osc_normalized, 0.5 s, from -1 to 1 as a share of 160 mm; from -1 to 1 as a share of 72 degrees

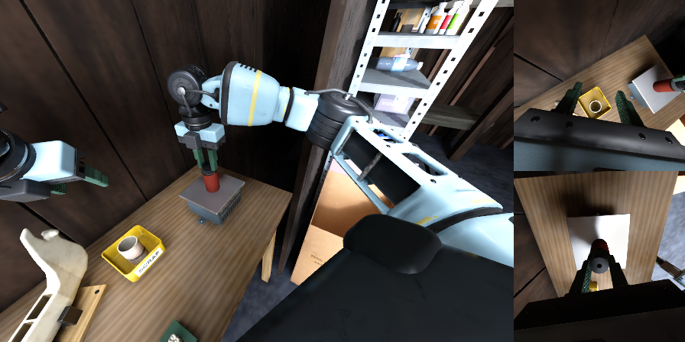R 581 -146 181, 0 1 -100, -79 -61 -1, 31. L 570 105 247, 52 -15 -84, -28 -96 -1, 61. Base. Camera 180 -47 481, 64 -43 -64, -56 -83 0

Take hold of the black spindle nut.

[0.002, -0.001, -0.004, -0.005, 0.006, -0.646, 0.16, 0.000, 0.000, 0.000, 0.000, 0.000, 0.000, -0.11, 0.000, 0.000, 0.000]
